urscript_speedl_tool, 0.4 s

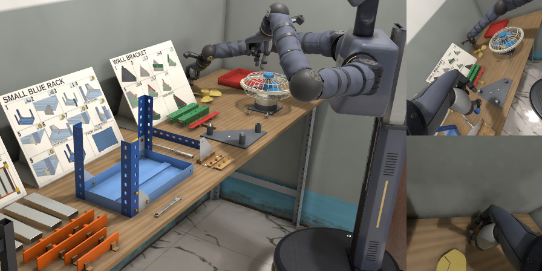R -27 816 2510, -17 98 -4, -42 -3 91, 9, tips 15 30 124, 15 63 125, 6 44 74, -10 40 66, -21 39 60. L 226 515 1868, 0 100 0, 42 0 -91, 8, tips 15 -30 124, 15 -64 126, 6 -44 74, -10 -40 66, -22 -39 60. Base. Camera 1638, 2 39 92, 100 -5 0

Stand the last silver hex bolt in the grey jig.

speedl(in_tool([0.000, 0.000, 0.002, 0.00, 0.00, 0.00]), a=5) # right
rq_move(251) # right
set_thumb([-0.001, 0.009, 0.002]) # right
set_index([-0.001, -0.008, 0.000]) # right
set_middle([0.000, 0.000, 0.000]) # right
set_ring([0.000, 0.000, 0.000]) # right
set_little([0.000, 0.000, 0.000]) # right
speedl(in_tool([0.000, 0.000, 0.000, 0.00, 0.00, 0.00]), a=5) # left
rq_move(232) # left
set_thumb([0.000, 0.000, 0.000]) # left
set_index([0.000, 0.000, 0.000]) # left
set_middle([0.000, 0.000, 0.000]) # left
set_ring([0.000, 0.000, 0.000]) # left
set_little([0.000, 0.000, 0.000]) # left
set_base([0.000, 0.000, 0.000])
